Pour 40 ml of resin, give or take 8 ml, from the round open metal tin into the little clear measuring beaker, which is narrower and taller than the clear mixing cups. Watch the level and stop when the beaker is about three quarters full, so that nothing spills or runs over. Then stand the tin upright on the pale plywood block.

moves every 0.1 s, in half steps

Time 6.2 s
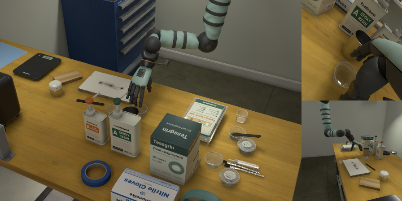C538 R495752582500600500456500410096t515488623i526605624m505606625r484606622l460602603e567707630

hold
R502498502498502500500
R503496505496506501500
R504494509494512501500
R507490514490518500500
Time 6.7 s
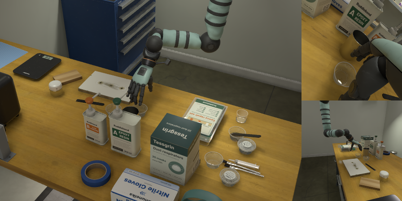C538 R495750583500600496450496414096t515488623i526605624m505606625r484606622l460602603e570708630

R507486516485522501500
R509486514483526502500
R508486512482530500500
R506486510482532498500
R502488502482530498500
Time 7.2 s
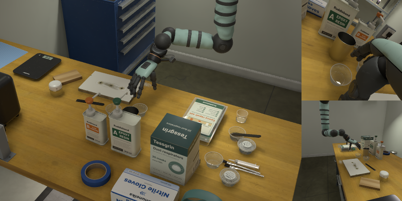C538 R497746586497598480428484432096t515488623i526605624m505606625r484606622l460602603e585708629

R500490498482530496500
R499490496480530496500
R500492492480530496500
R498494491480530496500
R496494489480528496500
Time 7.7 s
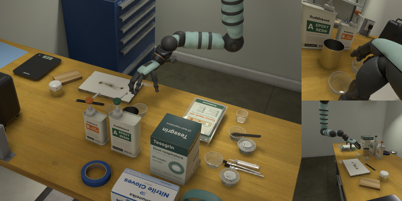C538 R496744583493593463411477460096t515488623i526605624m505606625r484606622l460602603e597706629

R495494487481528494500
R495494487479528493500
R493494486479528495500
R495496485479528493500
R493498484479528493500
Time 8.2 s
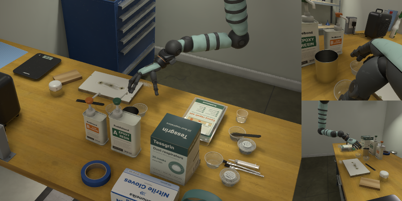C538 R494742579487584448403479489096t515488623i526605624m505606625r484606622l460602603e604704634

R493498484477528495500
R493498484477528495500
R493498484479526495500
R492498482477526495500
R494498482477528495500
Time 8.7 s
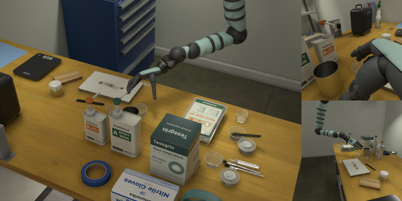C538 R492741573476572434403485519096t515488623i526605624m505606625r484606622l460602603e604703643

R493498484477528495500
R493498484477526495500
R494498482479524495500
R495498485480524496500
R495498487484520498500
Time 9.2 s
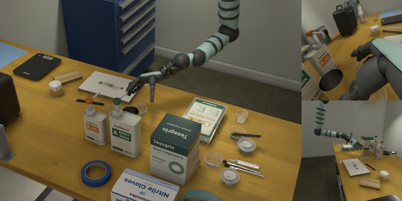C538 R490740569462558428410496544096t515488623i526605624m505606625r484606622l460602603e595704649

R496500489488516499500
R497500493490512500500
R499500496494508499500
R500500498496506499500
hold
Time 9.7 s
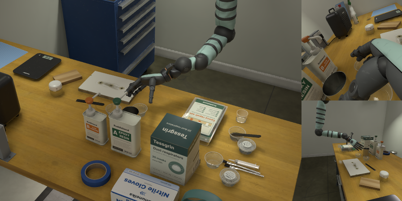C538 R489739567456553428414500552096t515488623i526605624m505606625r484606622l460602603e590705648

hold
R494512490t500502501i500498501m500498500r500498500l500499501
R488524481t500501500i500499500m500499500r500496500l501497502
R480538469t500510503i500495502m500497501
R476550462t500502501i500498501m500499500r500499500l500501500
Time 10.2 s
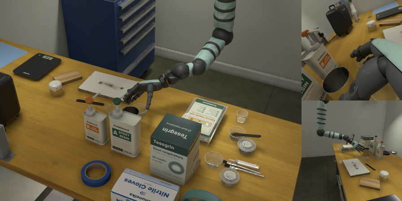C538 R486746562456553428414500552095t515493625i526602625m505604626r484602622l461599605e588706644

R472550459t500505501i500497501r500499500l500499500
R476548462t500498500i500499500m500498500
R480542469m500498500l500499500
R485532474i500503499
R489522483l500501500
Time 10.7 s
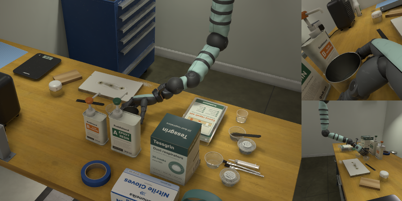C538 R480758553456553428414500552092t515493624i525598627m505602626r484602622l461599604e580708632

R492516488
hold
Rl500499501
hold
Ri500504498
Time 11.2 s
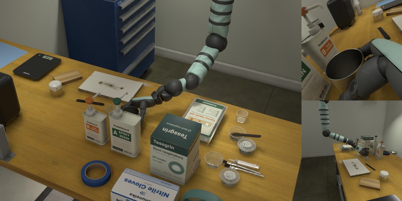C538 R480759552456553428414500552093t515492624i525599626m505602626r484602622l461598606e578708630

Rt500501500i501506498r500499500l500499501
Rt500504500i501505499m500496500r500496500l501497501
Rt500505500r500495500l501496502
Rt500504500m500495500r500495500l500499500
Rt500504500m500495500r500495500l500499501
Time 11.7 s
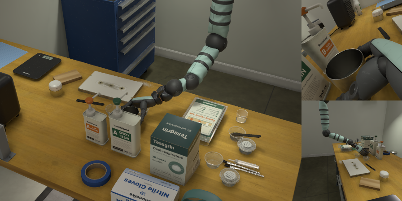C538 R480759552456553428414500552088t515498625i526604625m505597625r485596622l462594607e578708630

Rt500504500m500495500r500495500l501497501
Rt500504500m500495500r500495500l501495502
Rt500504500m500495500r500495500l500498501
Rt500504500m500495500r500495500l501496501
Rt500504500m500495500r500495500l501496501
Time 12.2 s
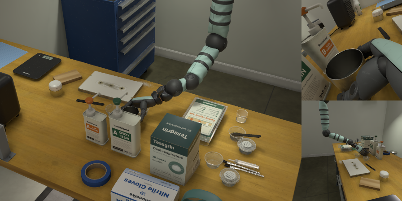C538 R480759552456553428414500552078t515504625i526604625m505589625r486588622l463588609e578708630

Rt500504500m500495500r500495500l501495500
Rt500499500i500499501m500500499r500502500l501496500
Rt500512500i499492502m500498499l499504499
Rt501529497i499484503m500494499
Rt502542492i498478503m500489499r500498500
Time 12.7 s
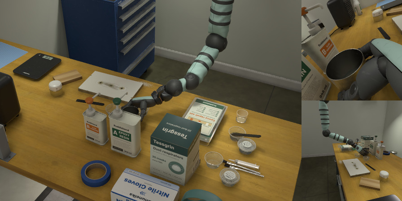C538 R480759552456553428414500552070t515507625i525596627m505588625r485590622l463589609e578708630

R500492500500500498500i499483502m500488499r500496500
R502482498t504541492i499484501m500487499r500494500l500499501
R500464498i499486501
R500448500i499487500r500496500
R508440502t507542491r500499500
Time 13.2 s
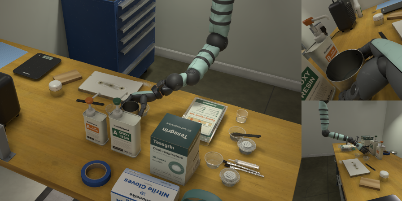C538 R480750552457554428415501552067t514508625i524591628m505588625r485589622l463589609e579708632

R518440504
R521448505i500492501m500485498r500494500
R520460504
R518472502t502537492i500491501m500483498r500493500
R512482501
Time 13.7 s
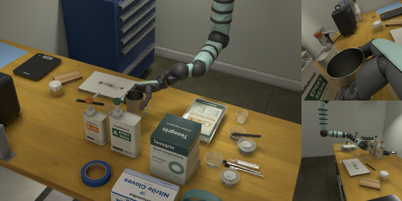C538 R486739553457554428414501552066t516510625i524591627m505589625r485589622l463589609e582708636

R506490501
hold
hold
hold
B499501500
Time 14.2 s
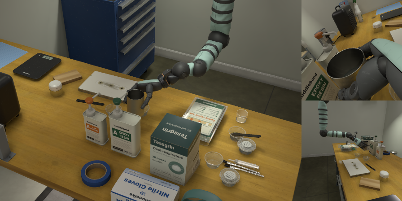C538 R486738553457554428414501552065t516510625i524591627m505589625r485590622l463589609e582708637

B496505500
B492512500
B487519500
B482526500
Rt501538492i500491501r500493500 B478532500
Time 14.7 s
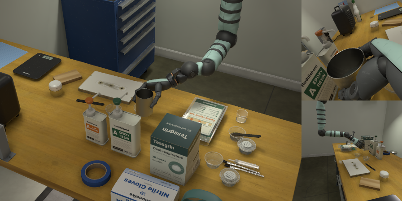C538 R498738555457554428414500552065t516510625i524591627m505589625r485590622l463589609e592708638

Ri500491501r500493500 B474538500
Ri501491501r500493500 B471542501
Ri501491501r500493500 B468547501
Ri501491501r500493500 B465550500
Ri501491501r500493500 B463553500
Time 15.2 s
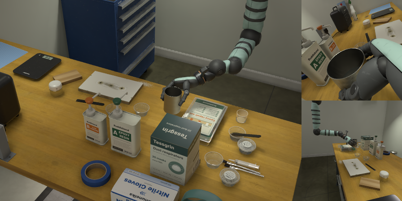C538 R529738559457554428414501552065t515510625i524591627m505589625r485590622l463589609e621708643

Ri501491501r500493500 B462555500
Rt503538492i501491501r500493500 B462556500
Ri501491501r500493500 B462556500
Ri501491501r500493500 B462555501
Ri501491501r500493500 B463553501
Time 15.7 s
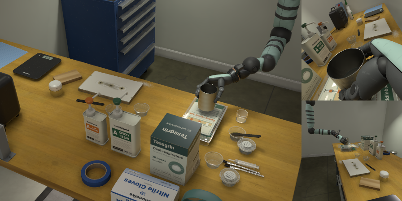C538 R566738565457554428414501551066t515510625i524591627m505589625r485590622l463589609e659708648

Ri501491501r500493500 B465550500
Ri501491501r500493500 B467547500
Ri501491501r500493500 B470543500
Ri501491501r500493500 B474539500
Ri501491501r500493500 B477534500
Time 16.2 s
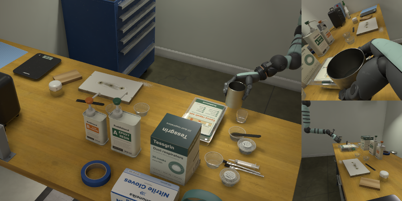C538 R596738569457554428414501552066t515510625i524591627m505589625r485590622l463589609e689708653

Ri501491501r500493500 B481527500
Ri501491501r500493500 B485521500
Rt504538492i501491501r500493500 B490514500
Ri501491501r500493500 B495507500
Ri501491501r500493500
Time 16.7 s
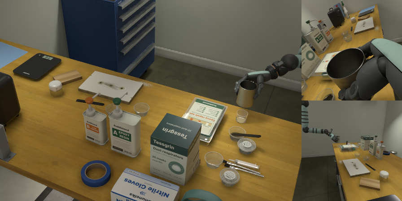C538 R606738571457554428414501552066t515510625i524591627m505589625r485590622l463589609e702708655

Ri501491501r500493500
Ri501491501r500493500
Ri501492501r500493500
Ri501492501r500493500
Ri501491501r500493500
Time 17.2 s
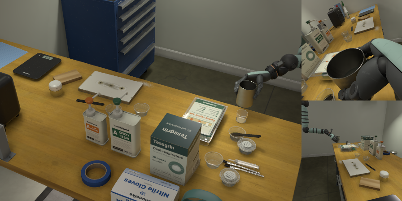C538 R606738571457554428414501552066t515510625i524591627m505589625r485590622l463589609e702708655

Rt502538492i501491501r500493500
Ri501491501r500493500
Ri502491501r500493500
Ri502491501r500493500
R500498502502500500500i502492501r500493500
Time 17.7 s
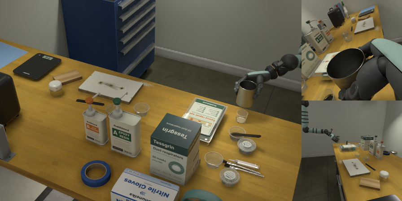C538 R606738571457554428414500552066t515510625i524591627m505589625r485590622l463589609e702708655

R497498505506498501500i502492501r500493500
R495498511512496501500i502492501r500493500
R492500519518494502500i502492501r500493500
R490502525524492503500i502492501r500493500
R490506526528492504500i502492501r500493500
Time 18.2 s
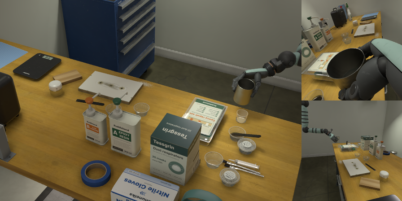C538 R604739576459565435412490546066t515510625i524591627m505589625r485590622l463589609e703707656

R488514526530492505500i502492501r499493500
R488520526532490505500i502492501r499493500
R489524522534490505500i502492501r499493500
R492526517534492505500i502492501r499493500
R494524507534494505500t503538492i502492501m499483499r499493500
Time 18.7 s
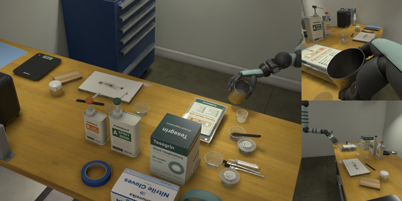C538 R602746582460580455409473533066t515510625i524591627m505589625r485590622l463589609e703708654

R498522502534496505500i502492501m499483499r499493500
R499518494533496507500i502492501r499493500
R501516488533498507500i502492501m499483498r499493500
R503512484531500507500i502492501m499483498r499493500
R503510484529500507500i502492501m499483498r499493500
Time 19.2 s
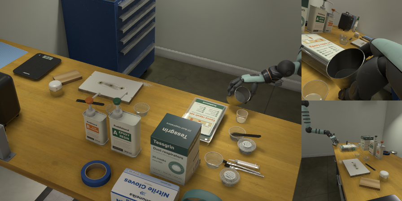C538 R602751581455587481411459520066t515510625i524591627m505589626r485590622l463589609e697708646

R503510488525500506500i502492501m499483498r499493500
R503508488520500504500i502492501m499483498r499493500
R502504490514500503500i502492501m499483498r499493500
R502502492510500502500i502492501m499483498r499493500
R501502496506500501500i503492501m499483498r499493500
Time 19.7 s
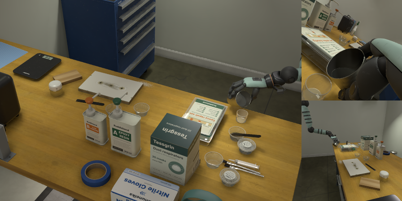C538 R602753579452588494413453513066t515510625i524591627m505589626r485590622l463589609e694707638

Ri503492501m499483498r499493500
Rt503542489i499481499m500482497r500494500l501497500
Rl501495500
hold
Rt503543488m500481497l500498500
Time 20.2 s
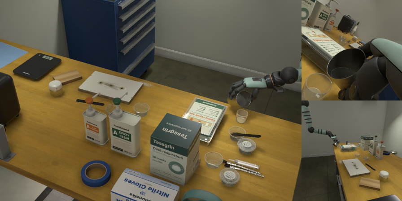C538 R602753579452588494413453513063t515510625i524587627m505589625r485589622l464584609e694707638

Ri499484498l500499500
hold
Rt503544488m500480497l500498500
Rt503544488i499483499m500478497l501498500
hold
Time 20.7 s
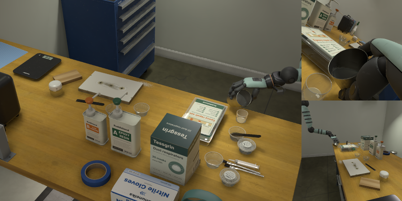C538 R602753579452588494413453513062t515510624i524586626m505589625r485589622l465581609e694707638

hold
hold
hold
hold
hold
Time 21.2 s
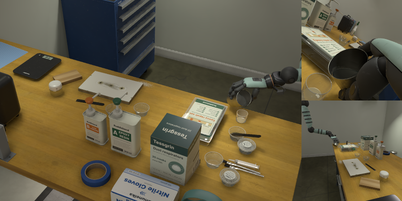C538 R602753579452588494413453513063t515510624i524586626m505589625r485589622l465581609e694707638

hold
R498500498508500502500
R499502496516502503500
R499502494516502503500
R499504496516502502500
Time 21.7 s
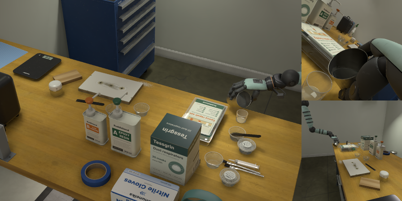C538 R602754579451587503414450509063t515510624i524586626m505589625r485589622l465581609e693707634

R498504498516502502500
R497502495516500502500
R498502498514500503500
R501498496512500503500
R503496497510500502500
